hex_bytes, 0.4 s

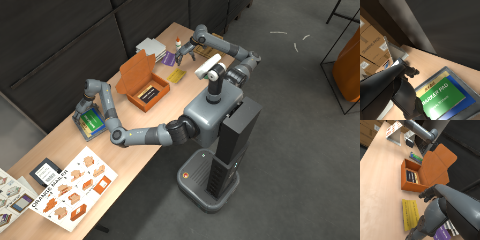R -5 1182 1165, 0 100 -1, -97 0 -26, 94, tips 16 -9 123, 29 102 125, 6 102 124, -18 102 121. L -611 1218 789, 1 100 0, 78 -1 62, 96, tips 17 24 116, 30 -116 119, 6 -119 118, -19 -118 114. Base. Camera 2237, -3 86 51, 100 4 0

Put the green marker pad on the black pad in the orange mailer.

80080080080080080005580080080080080080080080080080080080085E7437FF80280A77A000800800800800800800800800800800800800800800800
